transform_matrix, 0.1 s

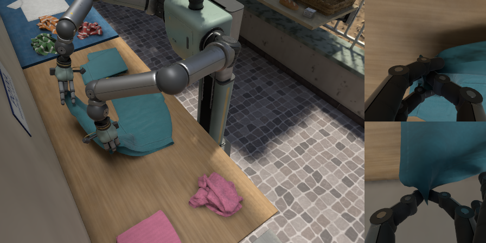R 700 -181 1052, 37 0 -93, 0 100 0, 1, tips 0 -11 145, 23 81 144, 0 8 146, -23 78 145. L 626 187 977, 0 1 -100, -1 -100 -1, 0, tips 0 8 141, 23 15 139, 0 -8 148, -23 13 140. Base. Camera 713 879 1898, -35 -53 -77, -83 56 -1
right matrix: -0.929 0.002 0.370 0.700 0.002 1.000 0.001 -0.181 -0.370 0.002 -0.929 1.052; gripper: 0.001; thumb: 0.000 -0.011 0.145; index: 0.023 0.081 0.144; middle: 0.000 0.008 0.146; ring: -0.023 0.078 0.145
left matrix: 1.000 -0.008 -0.002 0.626 -0.008 -1.000 0.006 0.187 -0.002 -0.006 -1.000 0.977; gripper: 0.000; thumb: 0.000 0.008 0.141; index: 0.023 0.015 0.139; middle: 0.000 -0.008 0.148; ring: -0.023 0.013 0.140
base: 0.000 0.000 0.000

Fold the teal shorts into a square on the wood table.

right matrix: -0.929 0.002 0.370 0.702 0.002 1.000 0.001 -0.182 -0.370 0.001 -0.929 1.050; gripper: 0.000; thumb: 0.000 0.021 0.124; middle: 0.000 -0.036 0.112; ring: -0.023 0.077 0.145
left matrix: 1.000 -0.008 -0.002 0.628 -0.008 -1.000 0.005 0.187 -0.002 -0.005 -1.000 0.976; thumb: 0.000 -0.012 0.128; index: 0.023 0.016 0.138; middle: 0.000 0.015 0.137; ring: -0.023 0.016 0.138
base: -0.012 0.000 0.000
